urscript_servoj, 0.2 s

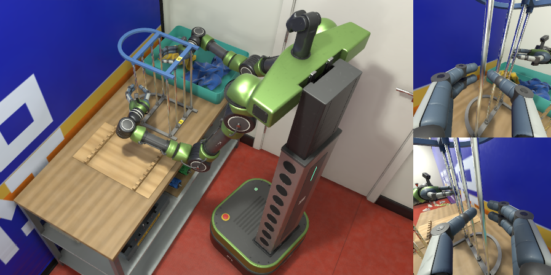R joints -5 42 54 92 -107 6, 704 74 1082, 30 95 0, 95 -30 0, 19, tips 0 -18 146, 12 17 147, -12 18 147. L joints 32 17 96 96 -104 23, 638 291 1081, 84 -55 0, -55 -84 0, 16, tips 0 17 145, 12 -16 146, -12 -16 146. Torso joints 593. Base. Camera -500 1029 2496, 41 -44 -80, -70 -71 3
servoj([-0.0950, 0.7366, 0.9454, 1.6057, -1.8692, 0.1071]) # right
rq_move(217) # right
set_thumb([0.000, -0.018, 0.146]) # right
set_index([0.012, 0.017, 0.147]) # right
set_middle([-0.012, 0.018, 0.147]) # right
servoj([0.5538, 0.2970, 1.6682, 1.6683, -1.8113, 0.4010]) # left
rq_move(223) # left
set_thumb([0.000, 0.017, 0.145]) # left
set_index([0.012, -0.016, 0.146]) # left
set_middle([-0.012, -0.016, 0.146]) # left
set_torso([0.593])
set_base([0.000, 0.000, 0.0000])

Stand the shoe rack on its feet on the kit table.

servoj([-0.1035, 0.7464, 0.9302, 1.6009, -1.8624, 0.1031]) # right
set_index([0.012, 0.018, 0.146]) # right
servoj([0.5435, 0.3017, 1.6619, 1.6631, -1.8011, 0.3985]) # left
rq_move(216) # left
set_thumb([0.000, 0.019, 0.145]) # left
set_index([0.012, -0.018, 0.146]) # left
set_middle([-0.012, -0.017, 0.146]) # left
